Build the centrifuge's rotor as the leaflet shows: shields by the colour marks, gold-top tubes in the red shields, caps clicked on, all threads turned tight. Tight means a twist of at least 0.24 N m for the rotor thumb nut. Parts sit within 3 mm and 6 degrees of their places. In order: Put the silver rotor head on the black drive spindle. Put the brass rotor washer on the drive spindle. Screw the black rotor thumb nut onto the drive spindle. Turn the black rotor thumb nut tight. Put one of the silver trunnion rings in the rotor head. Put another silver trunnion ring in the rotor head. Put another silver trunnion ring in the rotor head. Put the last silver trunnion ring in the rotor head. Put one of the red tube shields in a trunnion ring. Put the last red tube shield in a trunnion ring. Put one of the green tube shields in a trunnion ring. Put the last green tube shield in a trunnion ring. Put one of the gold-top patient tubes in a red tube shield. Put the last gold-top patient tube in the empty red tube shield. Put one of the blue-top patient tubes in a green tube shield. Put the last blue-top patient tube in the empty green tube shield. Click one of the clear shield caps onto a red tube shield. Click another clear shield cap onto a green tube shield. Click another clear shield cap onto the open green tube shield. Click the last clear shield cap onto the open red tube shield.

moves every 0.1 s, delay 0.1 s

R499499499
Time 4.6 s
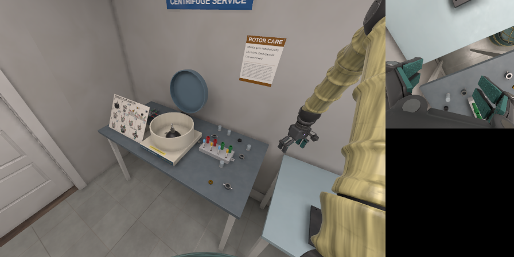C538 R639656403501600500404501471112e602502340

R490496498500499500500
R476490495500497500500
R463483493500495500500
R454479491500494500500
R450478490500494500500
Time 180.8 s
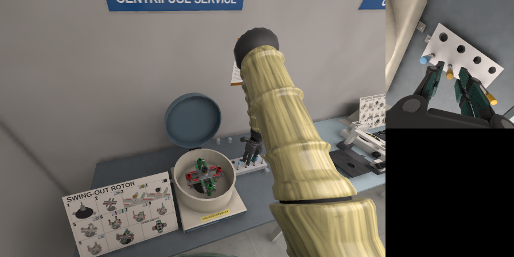C538 R588687407499600500585501553035e544525366

R500499500500501500464
hold
hold
hold
hold
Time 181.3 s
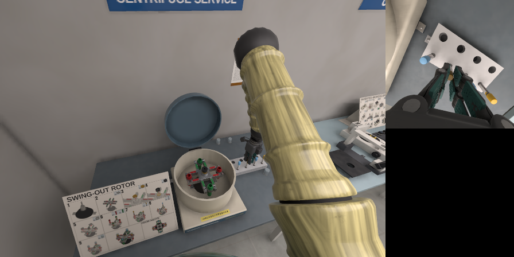C538 R588686408499600500585501552011e544525366

hold
R500486500
R500471500
R499464499e491475486
R497462498500498500500
R494459493500492500500
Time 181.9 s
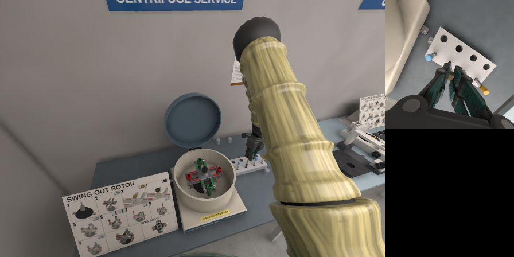C538 R589676408499600500585501552011e542518363

R489456487500486500500
R484454483500482499500
R480453480499481499500
R475454481499481500500e484461466
R471457483499481500500e484464465
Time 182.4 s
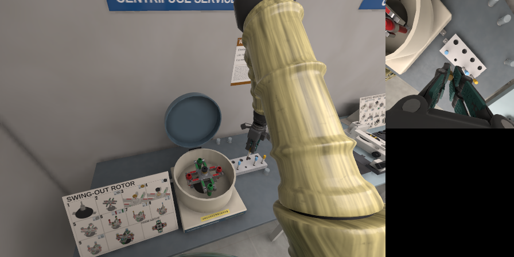C538 R582653401500600501570500572011e535497348

R464464485499481500500
R457472485499481500500
R452483483499481500500e463486473
R449493480499481500500e464492477
R450503478499481500500e476493481
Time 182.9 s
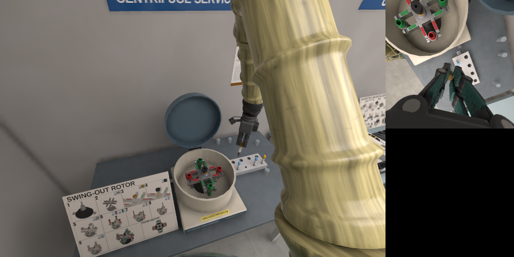C538 R562635392500600500540500592011e522483331

R454507477500482501500e486493484
R462511479500486501500e491496490
R471511484500491501500
R483511491
R494510497
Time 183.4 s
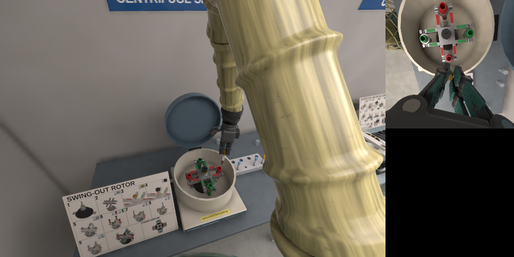C538 R540639381500600500513500599011e512480323

R500510500
R501508500
R500505500
hold
hold
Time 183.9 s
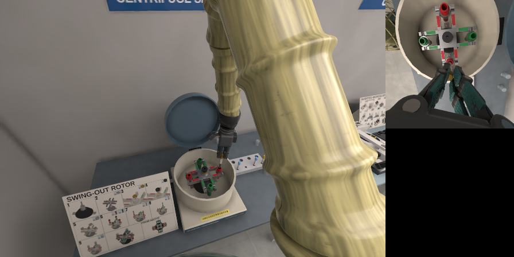C538 R538644380499600499512501599011e514482326

hold
hold
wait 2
R498503499
R498508499
R499512500
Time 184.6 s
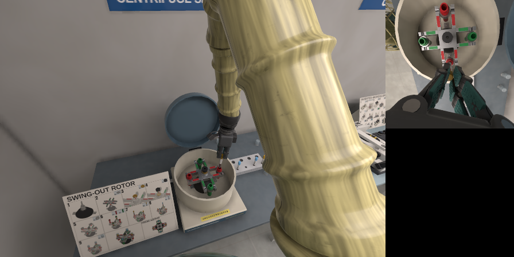C538 R538644380500600499512501599011e514482327

R500513500
R500508500
hold
hold
hold
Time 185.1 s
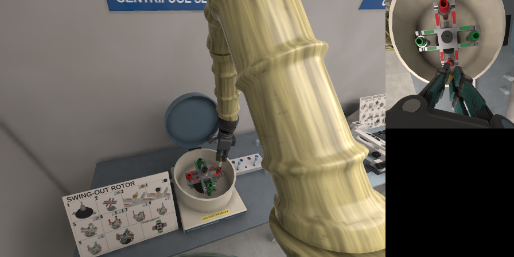C538 R538649380500600499512501599011e515485330

R500513500
R500526500
R500531500
R500528500
R500521499
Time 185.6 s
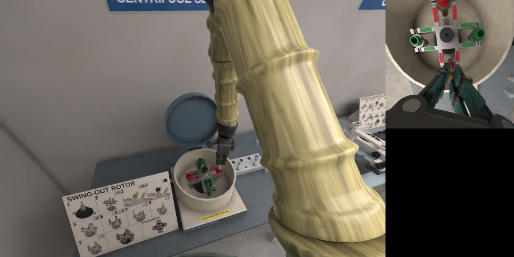C538 R538658380500600499512501599011e518490337

R500514499
R500507499
R499502499
hold
hold
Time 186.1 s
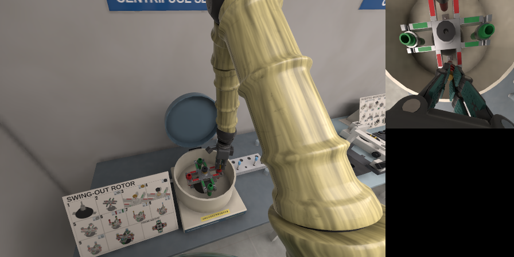C538 R538665380500600499512501599011e521495342

hold
hold
hold
hold
R500502501
R500504501500500500521
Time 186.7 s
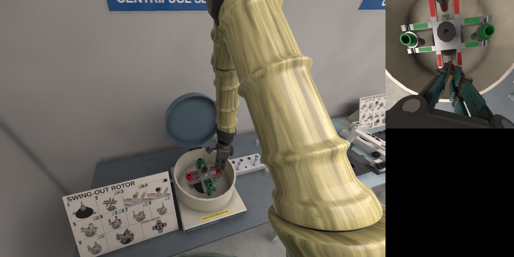C538 R538665380500600500512501599011e521495343

R500503501
hold
hold
R500498500500500500504
R504486501
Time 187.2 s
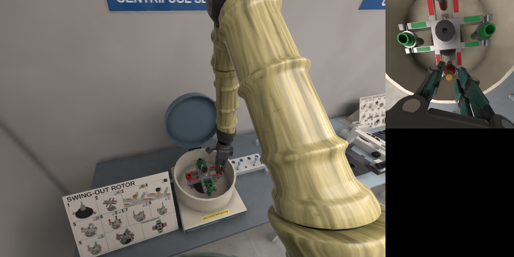C538 R538666380500600499512501599032e521496343

R510475504500501500500
R526474509500507500500
R541481515500513500500
R549486521500517500500
R549491523500518500500e515505509
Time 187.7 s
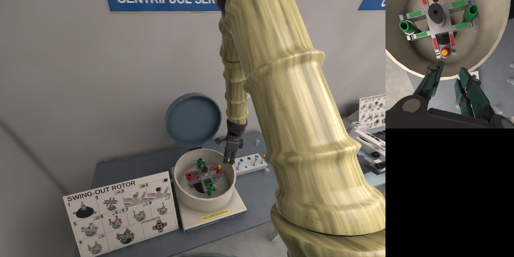C538 R549656385499600500522500597036e523491340

R548495523500518499500e516510514
R548499524500518499500e515515518
R546508525500517500500
R546515525500517500500
R545520523500518499500
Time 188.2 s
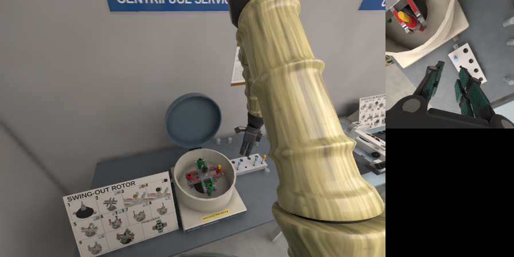C538 R575655398499600499553501585036e533497348

R545521522500518499500
R544520520501518499500
R546520519501518499500e526530521
R547521518501516500500
R545520517501513500500
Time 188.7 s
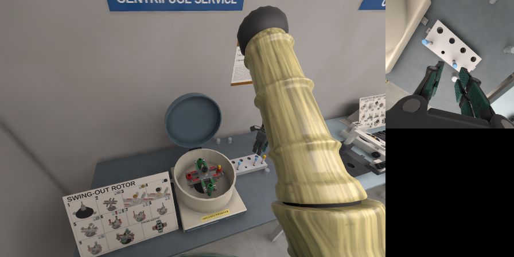C538 R602667410499600499580501560036e544514361

R538518513501508499500
R526515509
R512513505
R503512501
R499508499
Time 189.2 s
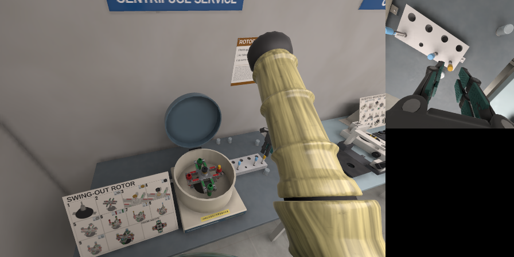C538 R617676416499600500586501552036e555527368

R499503499500500500500
hold
hold
hold
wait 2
R499509501
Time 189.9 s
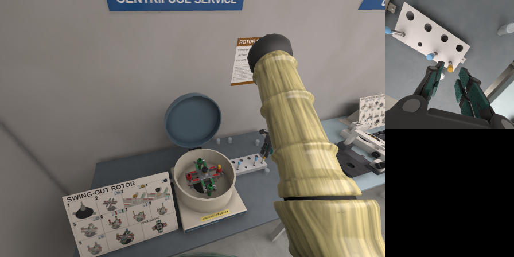C538 R617678415499600500586501552036e555529368

R499519501
R500521501
R501516500
R500508499
hold
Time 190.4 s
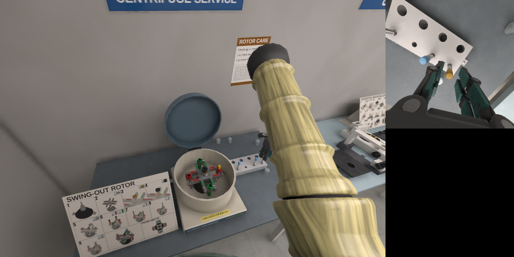C538 R617686416499600499586501552036e557535370

hold
R499499499500500500464
hold
R500500500
hold
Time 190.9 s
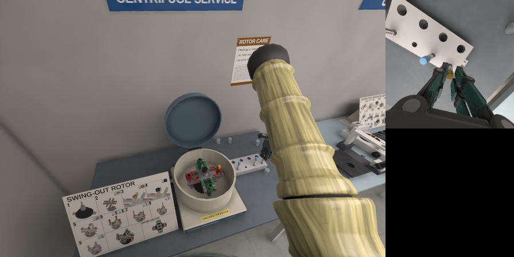C538 R617686416499600500586501552011e557535371

hold
hold
hold
hold
R499486499
R499472499
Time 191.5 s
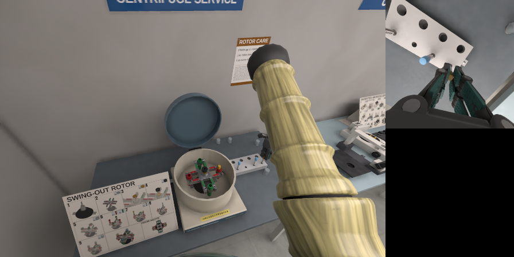C538 R617686416499600500586501552010e557535371

R499464499e494475490
R498463499500498500500
R494460498500492500500
R487458495500486500500
R477459491500484500500
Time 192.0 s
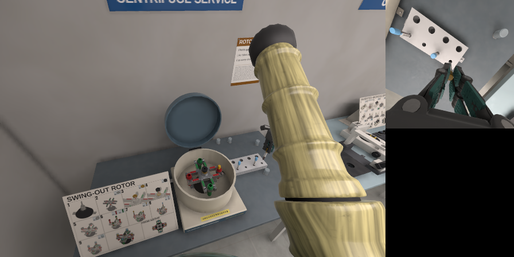C538 R617671416499600500584501554010e554521365

R469461487499482500500
R464465485499482499500
R460468485499482500500
R458472484499481500500e479468474
R457475484499481500500
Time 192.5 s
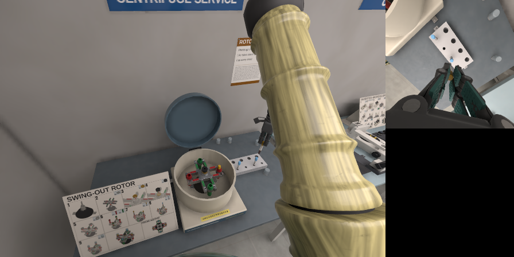C538 R600648409500600500560500580010e542502352

R456477483500482500500
R454479482500482501500
R454481482499482501500e471480474
R455482482499482500500e463485475
R453484482499481500500e467485473
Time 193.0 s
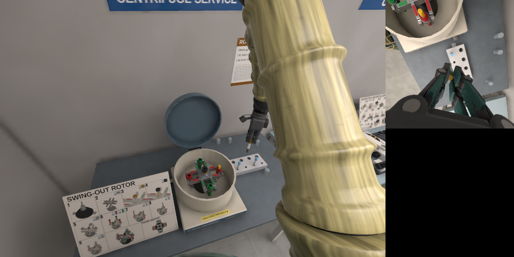C538 R579637401500600500533500594010e530487338

R453485481499481500500
R453486481500482501500
R452488482500482501500
R451490481500482500500
R451491481499482500500
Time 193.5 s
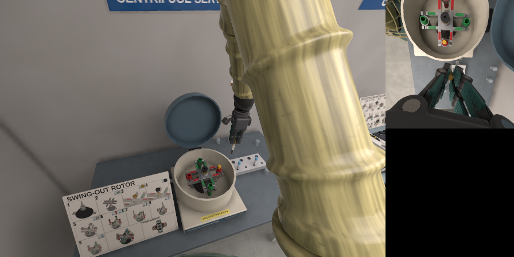C538 R551628390500600500495500600010e515478322

R451492481499482501500
R452495481499482501500
R453498481500482501500
R452500481500482501500e495492482
R451504481500482501500e500493488
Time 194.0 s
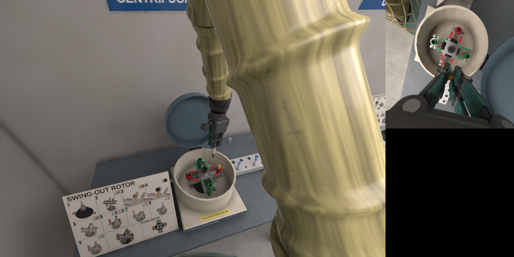C538 R525625380501600500462501592010e504474308

R453509482500482501500e501496494
R456518483500482501500e500502504
R461525485499483501500e500507513
R474528490499489501500e500511519
R487527495e499512520
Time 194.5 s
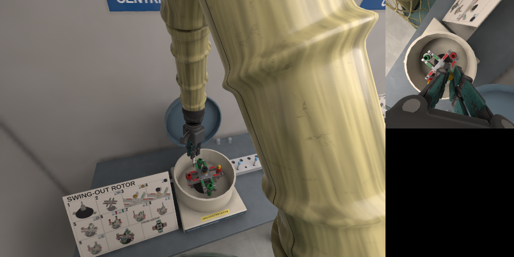C538 R501633370501600499433501574010e502474306

R496520498e500510517
R499513500e501506511
R500509499e501505508
R500507499e500504506
R500504500e500502504
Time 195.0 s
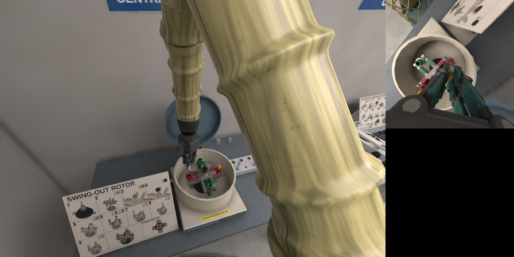C538 R497643369500600499431501572010e501478314

R500502500e500501502
hold
hold
hold
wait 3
R499504501
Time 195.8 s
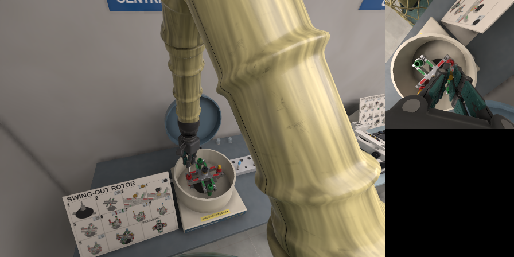C538 R498644369500600499431501572010e501479315

R499509501
R499512501
R500512501
R500508500
hold
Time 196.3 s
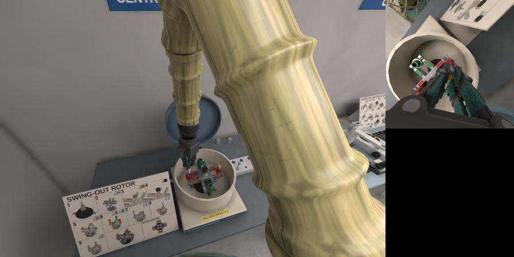C538 R497649369500600499431501572010e501482319

hold
R500512499
R500525500
R500532501e491522520
R500529501e492521519
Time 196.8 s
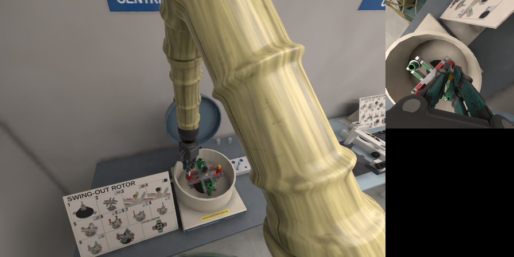C538 R497655369500600499431501572010e500486324

R500522499e498516516
R500514498e501510512
R501507499e501505506
Re501501502
hold
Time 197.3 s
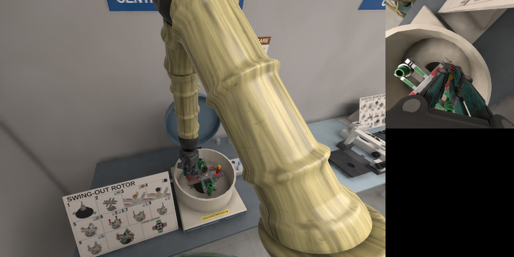C538 R497665369500600499431501572010e498494331

hold
hold
R500500500
hold
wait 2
R499502500
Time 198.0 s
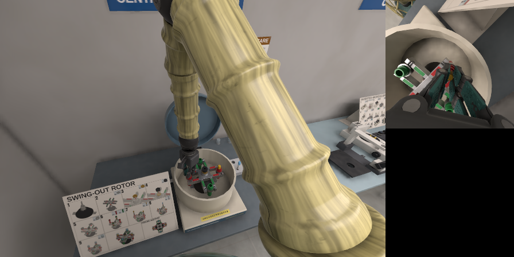C538 R497665369500600499431501572010e499494331

R499504500500500500522
R499504500
hold
hold
R501497500501500500504
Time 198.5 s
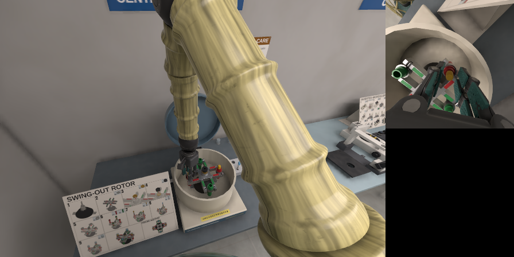C538 R497667369500600499431501572032e498495332

R503484501
R509472503
R526472508500504500500
R542481514499509500500
R550490520499511500500
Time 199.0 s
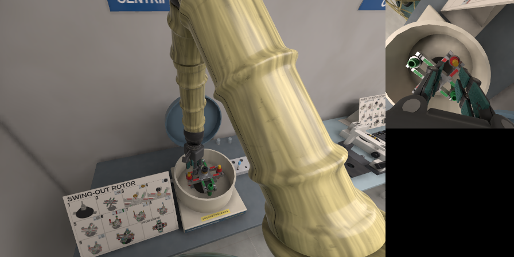C538 R505656372500600500434500575036e502488328

R551495523500512500500
R550497523500512499500
R550497523500512499500e514506513
R549499524500512499500
R549502526500512499500
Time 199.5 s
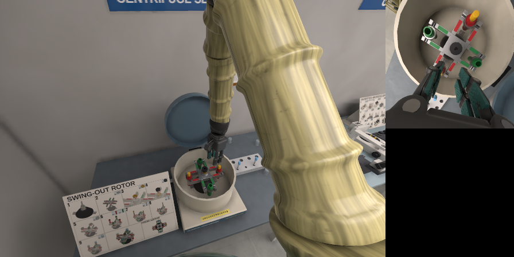C538 R533654384499600499452500588036e516487334

R548505527500512499500
R547507528500512499500
R546511528501512500500
R544517526501512500500
R543527520500512499500
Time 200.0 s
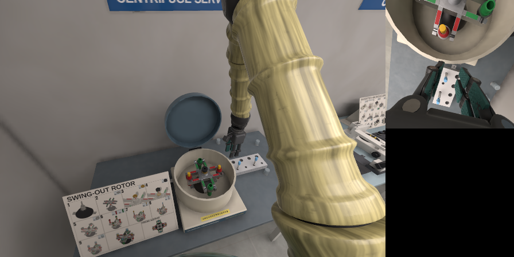C538 R559658399499600499473501596036e529495345

R538533513500511499500
R527533506501508499500
R517529501501504499500
R507522498501502500500
R501516499
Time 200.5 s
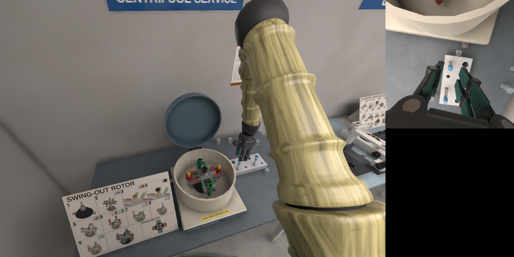C538 R574673403500600499487501599036e540510358

R499508499
R499502500
hold
hold
hold
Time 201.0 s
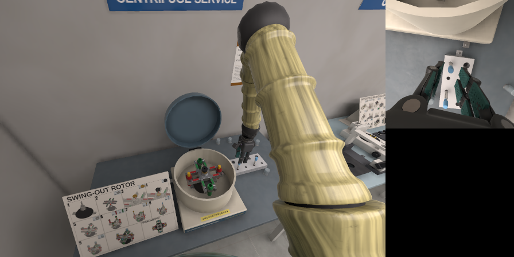C538 R574677403499600499488501599036e543512360

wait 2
R500510500
R500520500
R500522500
R500516500
R500508499
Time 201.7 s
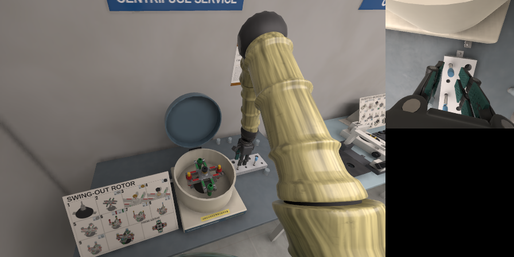C538 R574684403499600499488501599036e544517363

hold
hold
R499499500500500500464
hold
hold
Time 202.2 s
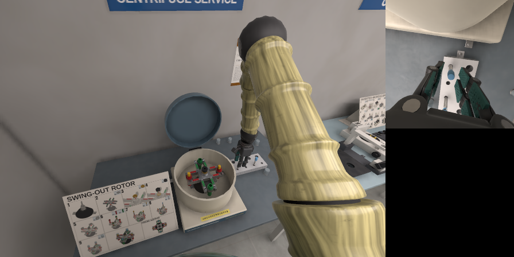C538 R574686404499600499488501599036e545519364

hold
hold
hold
R500485500
R500471500
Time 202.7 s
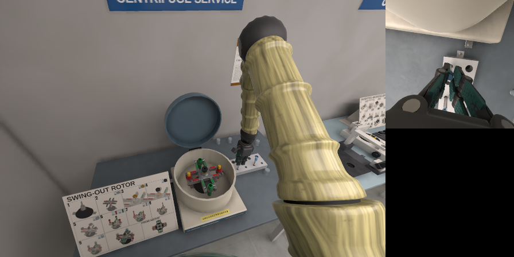C538 R574686404499600499488501599011e545519364

R499463499
R497461499
R491457502500497499500e481471479
R484454504499494499500
R478451505499489500500
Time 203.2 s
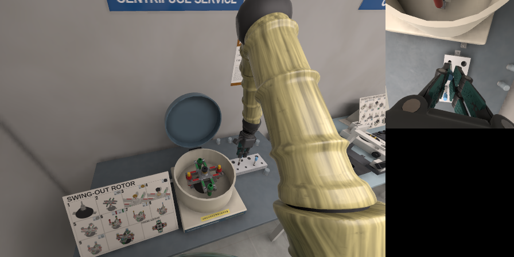C538 R573667404500600500486500599011e539505355

R472451504500484500500
R465455502500482500500
R460460500500482500500
R455470497499482500500
R450478493499481500500
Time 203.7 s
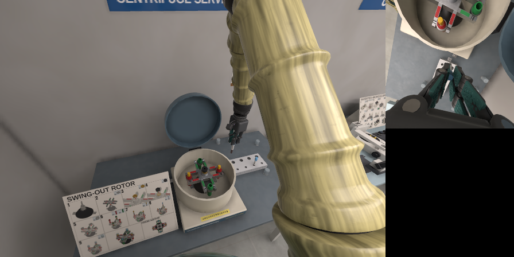C538 R556642406500600500460500591011e525489339

R447487490500481500500
R446495488500482501500
R446501486500482501500
R448506485500483500500
R455508486500489500500
